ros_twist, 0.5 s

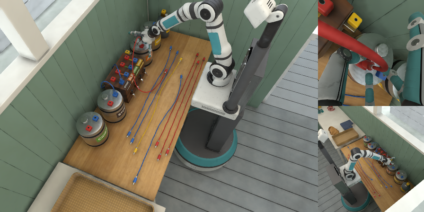R 657 -137 233, 59 -14 -80, -24 -97 -1, 41, tips 0 -26 146, 100 -32 140, 16 22 147, -22 23 147, -112 -37 129. Base. Camera 65 958 1395, 20 -47 -86, -92 -38 0

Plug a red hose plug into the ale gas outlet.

twist: {linear: {x: 0.005, y: -0.002, z: -0.002}, angular: {x: 0.22, y: 0.93, z: 0.00}}
gripper: {position: 0.041}
thumb: {thumb_x: 0.000, thumb_y: 0.000, thumb_z: 0.000}
index: {index_x: 0.000, index_y: 0.000, index_z: 0.000}
middle: {middle_x: 0.000, middle_y: 0.000, middle_z: 0.000}
ring: {ring_x: 0.000, ring_y: 0.000, ring_z: 0.000}
little: {little_x: 0.000, little_y: 0.000, little_z: 0.000}
cmd_vel: {linear: {x: 0.000, y: 0.000}, angular: {z: 0.000}}
